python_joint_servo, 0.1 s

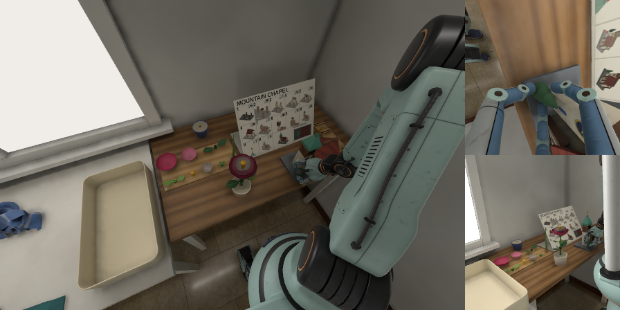R joints 48 37 136 105 29 -117, 292 -214 52, 39 14 -91, 77 -59 24, 31, tips 0 -22 146, 21 12 146, -21 12 146. Torso joints 286. Base. Camera 38 189 763, 52 -17 -84, -31 -95 0
arm.servo_j([0.837, 0.651, 2.370, 1.836, 0.508, -2.041])
arm.gripper.move(0.031)
arm.move_thumb(0.000, -0.022, 0.146)
arm.move_index(0.021, 0.012, 0.146)
arm.move_middle(-0.021, 0.012, 0.146)
torso.move(0.286)
base.move(0.000, 0.000, 0.000)

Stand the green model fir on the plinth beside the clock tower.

arm.gripper.move(0.039)
arm.move_thumb(0.000, -0.027, 0.146)
arm.move_index(0.023, 0.013, 0.146)
arm.move_middle(-0.024, 0.013, 0.146)
